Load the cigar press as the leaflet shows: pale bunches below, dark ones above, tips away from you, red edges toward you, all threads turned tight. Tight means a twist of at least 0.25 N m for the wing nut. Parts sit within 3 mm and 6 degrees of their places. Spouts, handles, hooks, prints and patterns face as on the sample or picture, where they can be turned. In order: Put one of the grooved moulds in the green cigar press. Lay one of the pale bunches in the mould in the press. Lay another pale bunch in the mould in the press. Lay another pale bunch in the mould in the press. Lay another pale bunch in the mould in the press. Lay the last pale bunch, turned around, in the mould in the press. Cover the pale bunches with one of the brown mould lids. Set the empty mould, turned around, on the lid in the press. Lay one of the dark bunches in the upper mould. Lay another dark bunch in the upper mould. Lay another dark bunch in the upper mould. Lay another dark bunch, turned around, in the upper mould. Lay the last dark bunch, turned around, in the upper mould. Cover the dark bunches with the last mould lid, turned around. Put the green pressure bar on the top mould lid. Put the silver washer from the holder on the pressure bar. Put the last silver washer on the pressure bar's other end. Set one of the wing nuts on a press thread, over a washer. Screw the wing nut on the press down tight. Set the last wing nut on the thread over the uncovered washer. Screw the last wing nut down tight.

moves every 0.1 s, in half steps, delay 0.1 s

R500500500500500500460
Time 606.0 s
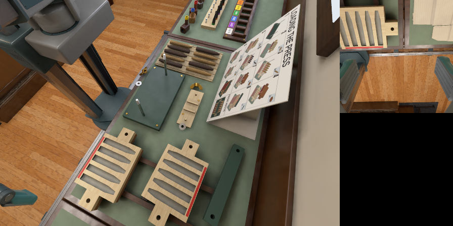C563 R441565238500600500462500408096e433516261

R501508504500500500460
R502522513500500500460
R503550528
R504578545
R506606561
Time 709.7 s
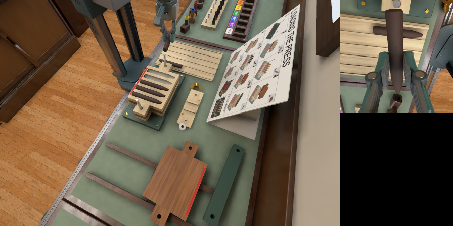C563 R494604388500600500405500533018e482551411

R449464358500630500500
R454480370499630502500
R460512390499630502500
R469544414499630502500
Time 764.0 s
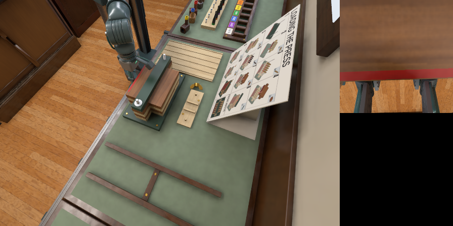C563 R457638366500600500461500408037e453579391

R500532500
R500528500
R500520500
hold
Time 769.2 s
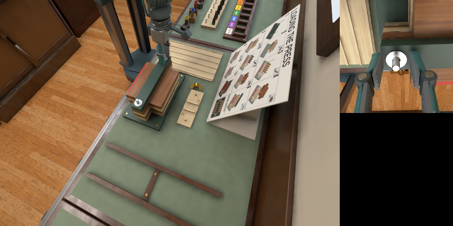C563 R490614375500600500462500408036e481558398

R492470506501524484500
R480462510505548466500
R460472521513582445500
R443488528522604431530
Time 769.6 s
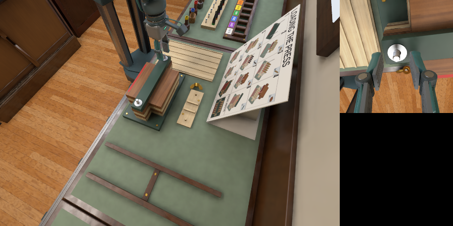C563 R489609375510599500449505414036e477555399

R436504530528604431500
R438514528532594439500
R445520526534580448500
R448524525534574454500
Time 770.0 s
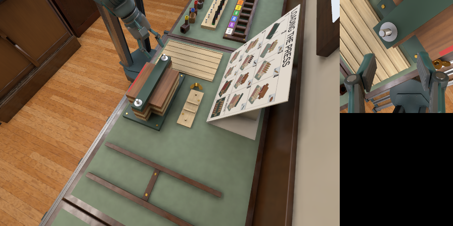C563 R479610380544590498420539454062e453559405

R446526525536572455500
R446528525541572452500
R444530524543572451500
R445530522546572450500
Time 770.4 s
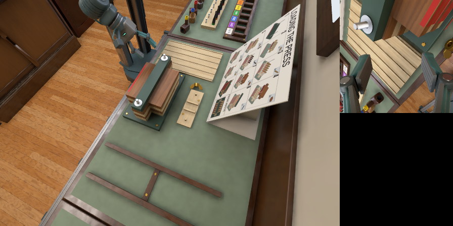C563 R471614384564576493423564496066e436568412

R448532523548572448500
R451536520551570447500
R454538519553568446500
R455538517556566444500
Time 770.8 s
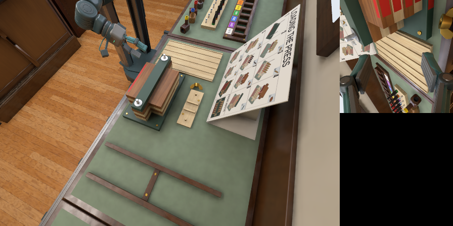C563 R463619387579559483451577540066e422580421

R459542516558562443500
R466546514561560440500
R471550512562558438500
R472552510562556438500
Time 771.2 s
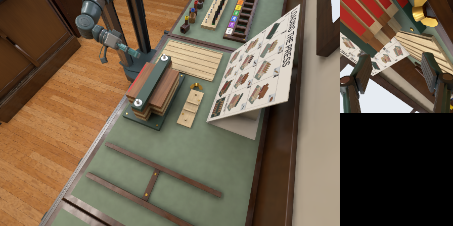C563 R457626390587539470495568573066e413594429

R477552507560550439500
R482554505559546441500
R487556502556542443500
R489556501556538443500
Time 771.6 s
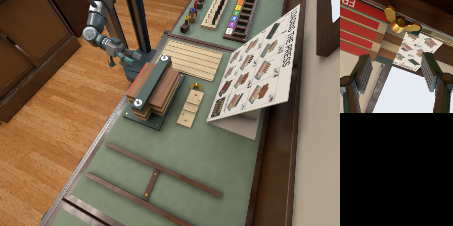C563 R454634391587522456535537586066e410609437

R491554501553534448500
R494548500547530452500
R497534501532520466500
R500520500
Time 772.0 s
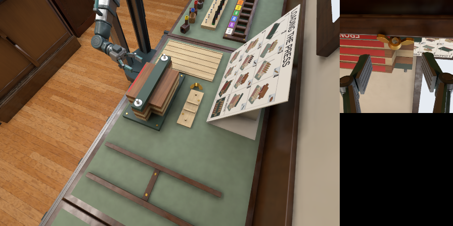C563 R452642391582511444556500583066e410621443

hold
hold
hold
hold
R503500499504498506500
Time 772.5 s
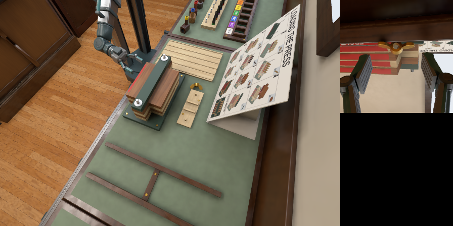C563 R452644391581509442558492581066e411625444

R506498496510496509500
R510498489516494516500
R516500484519492519500
R523502482518492516500
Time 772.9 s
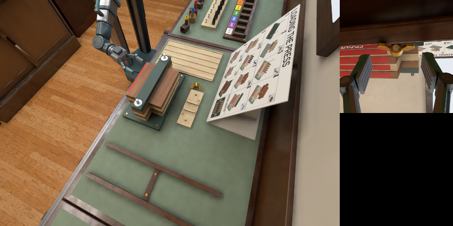C563 R453644390582516445557491582066e411622443

R525504481515494513500
R526504483
R524506485
R521506488
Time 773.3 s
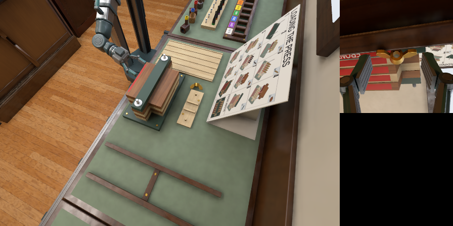C563 R457644387582526449555489583066e414618438

R516506490
hold
hold
hold
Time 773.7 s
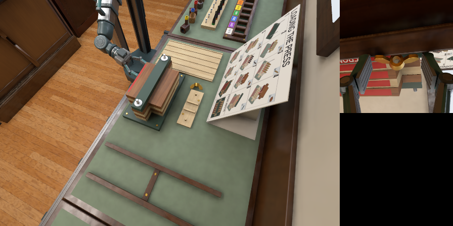C563 R459645386582526449555489583066e416618436

R500500500500500500460
R500500500500500500460
R500500500500500500460
R500500500500500500460
R501500498500500500490
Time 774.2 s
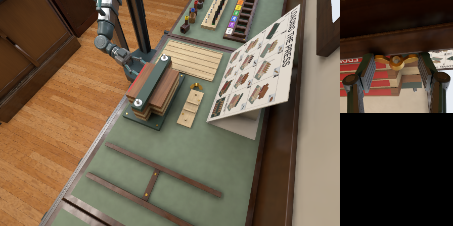C563 R459645386582526449555488583057e416618436

R501500498500500500490
R501500498500500500490
hold
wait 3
R500490500499500504500
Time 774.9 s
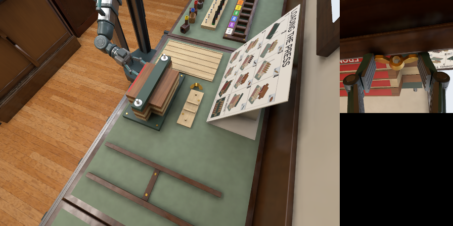C563 R459645386582526449555488583056e416618436

R500474500500500515500
R502446501498500537500
R502420501497500562500
R507404498496498583500
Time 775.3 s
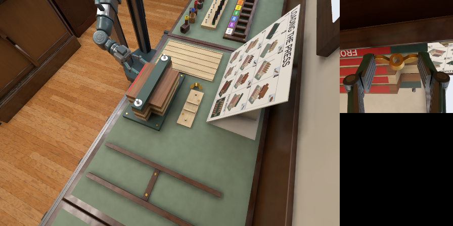C563 R460640386579535450555494583056e417613437

R512400495495496593500
R517402493495494599500
R529410488498492602500
R541416484500490603500
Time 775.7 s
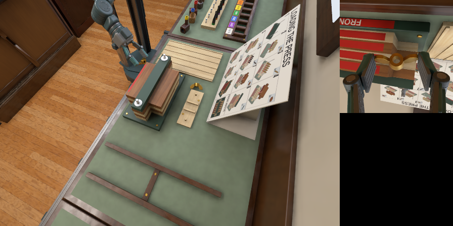C563 R462625385555568452548521585056e429586438

R555422478504486606500
R572424473510482612500
R584424468516480621500
R595424466523480625500
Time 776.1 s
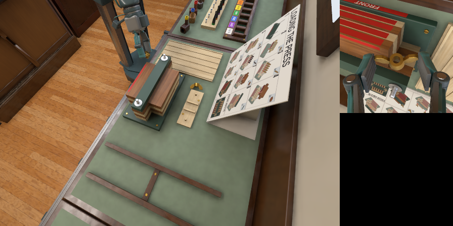C563 R471614382513590458522539589056e454565432

R597430466528478629500
R592450469536478629500
R581474476542480625500
R562498482539486607500
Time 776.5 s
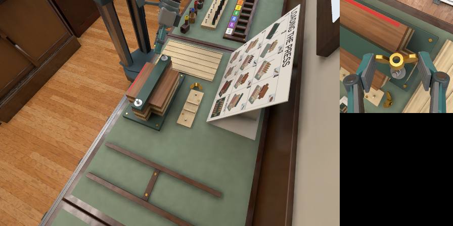C563 R486604377456585470487527595056e494557418

R542512488532492582500
R523514495521496551500
hold
hold
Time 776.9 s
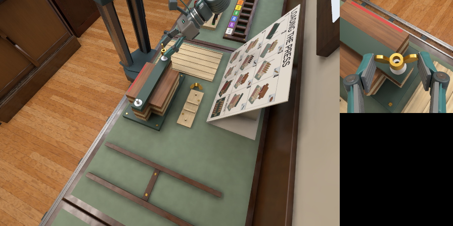C563 R493605375425563480476502597056e520568408

hold
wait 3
R500502500
R500504500
R500510500498500499500
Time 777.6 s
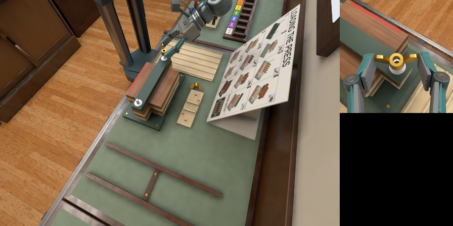C563 R493606375423561480476500597056e522570407

R499512502
R499516502
R500518500
R500518500
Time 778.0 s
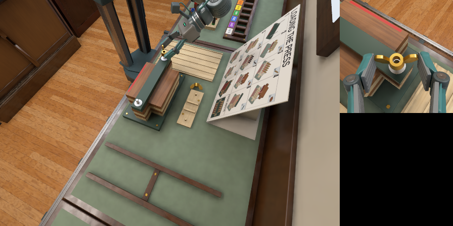C563 R493607375423561480476501597056e522571407

R500518500
R500514500
R500510500
hold
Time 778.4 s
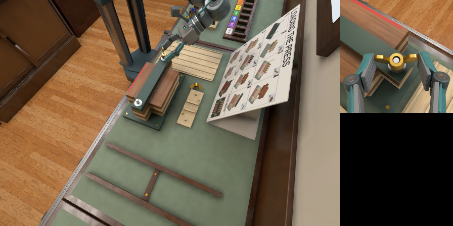C563 R493610375424561480475501597056e522574407

R500506500500500500511
hold
hold
hold
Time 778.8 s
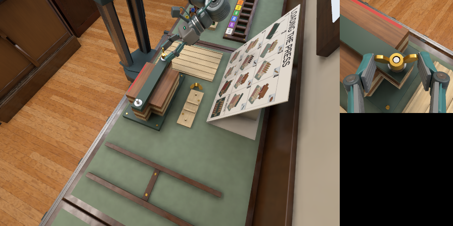C563 R493610375423561480475501597058e522574407

hold
hold
hold
R504496501503498499500
R509490505508494496500
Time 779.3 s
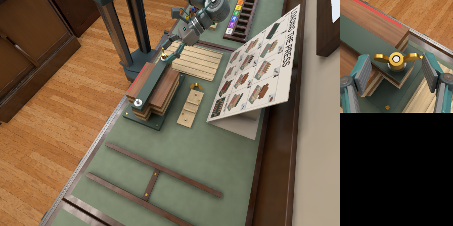C563 R493611375423561480475501597068e522575407

R514484509520484492500
R515482511537472484500
R513482513556452476500
R504486514572434466500
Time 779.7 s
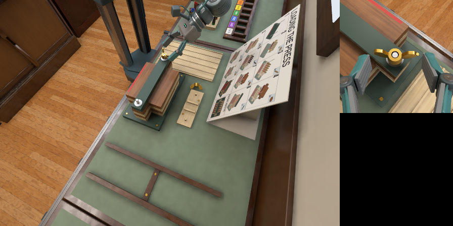C563 R495609376429567481466491594068e521571408

R500488515580416461500
R495490515580404454500
R495492515572398454500
R495494515562398453500
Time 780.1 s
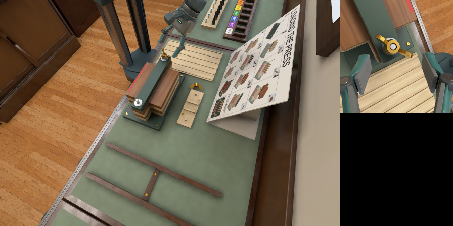C563 R495607379453587487427470561068e511560408

R494496513551400453500
R496498513540406454500
R496506511531414457500
R497510510521424461500
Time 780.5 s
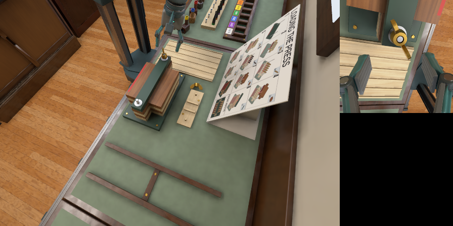C563 R494606381481598495402482508068e495553406

R496516507514442469500
R498516506509460480500
R499510504504478489500
R499506502502490494500
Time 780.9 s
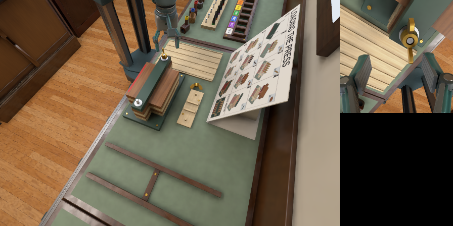C563 R493609382498600500403498476068e485554405

hold
hold
hold
R530500518
